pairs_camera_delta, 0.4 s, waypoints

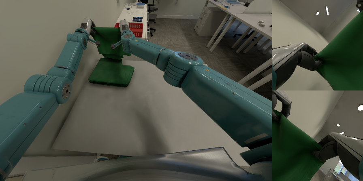R -80 -379 592, -11 -28 95, -8 -95 -29, 1, tips 19 42 123, 21 60 126, 3 56 125. L -280 -399 605, -2 -29 96, 2 96 29, 1, tips 18 -42 122, 22 -60 126, 3 -57 124. Base. Head -6 54. Camera 522, 0 -58 -81

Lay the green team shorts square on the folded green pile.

R: position x=-1 y=+12 z=+8 rotation rx=-0.3 ry=+0.2 rz=-0.1 grip=-1 thumb thumb_x=+2 thumb_y=+33 thumb_z=-19 index index_x=-2 index_y=-29 index_z=-14 middle middle_x=+1 middle_y=-14 middle_z=-7 | L: position x=-1 y=+13 z=+8 rotation rx=-0.7 ry=+0.0 rz=+0.0 grip=-1 thumb thumb_x=+2 thumb_y=-31 thumb_z=-18 index index_x=-3 index_y=+29 index_z=-14 middle middle_x=+1 middle_y=+12 middle_z=-6 | base forward=+0 left=+0 turn_left=+0.0
